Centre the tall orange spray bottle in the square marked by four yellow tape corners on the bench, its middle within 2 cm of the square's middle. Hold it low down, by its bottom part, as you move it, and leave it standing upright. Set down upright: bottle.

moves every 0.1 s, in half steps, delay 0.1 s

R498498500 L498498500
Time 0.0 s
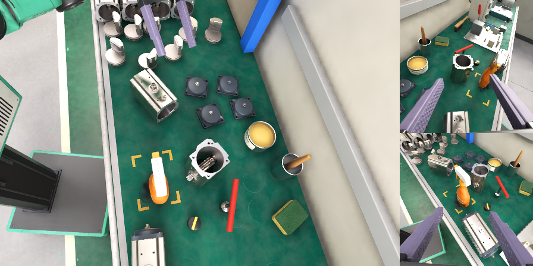C567 R479610226533566568588504454080e403616179 L505609341539555426426471440080e429625394

L494508492500500498500
L485526479502502496500
L476546461502504492500
R496500500 L471564444503506490500
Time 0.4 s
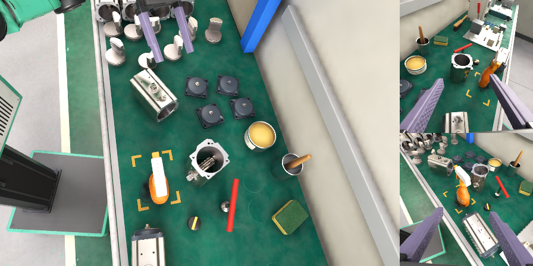C567 R479610226533566568588504454080e403615179 L503613338539555426425473440080e428627393

L466576436503506488500
L466580434503508488500
L466580434503508490500
L468580434503508490500
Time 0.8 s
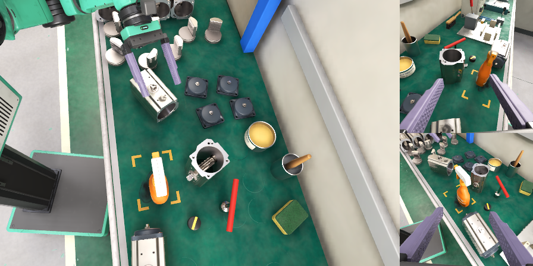C567 R479610226533566568588504454080e403616179 L498627326540554426421480443080e419638390

L470580436503506488500
L472582436503506488500e458542467
L474582435503508488500
L478582433503508488500
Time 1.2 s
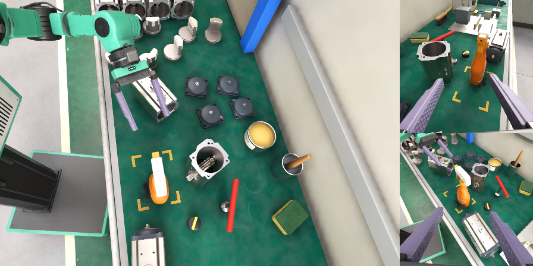C567 R479610226533566567588504454080e403616179 L492645312541552425417489446080e409648384

L482584435503506488500
L488584437505506488500
L497570450504506492500
L502548468502504496500
